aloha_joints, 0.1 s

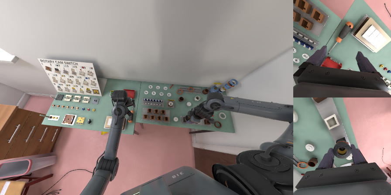R joints 24 82 -63 128 -62 -29 75, 240 -370 86, 0 0 -100, -79 62 0, 54. L joints 15 -4 -29 96 11 -111 19, 461 45 126, 0 0 -100, 0 100 0, 94. Torso joints 592. Base. Camera 215 -20 821, 37 -13 -92, -33 -94 0
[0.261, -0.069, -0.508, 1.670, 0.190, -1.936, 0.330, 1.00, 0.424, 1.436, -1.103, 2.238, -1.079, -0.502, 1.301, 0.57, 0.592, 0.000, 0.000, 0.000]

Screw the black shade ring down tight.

[0.260, -0.068, -0.508, 1.670, 0.190, -1.936, 0.330, 1.00, 0.437, 1.431, -1.118, 2.236, -1.080, -0.506, 1.775, 0.46, 0.593, 0.000, 0.000, 0.000]
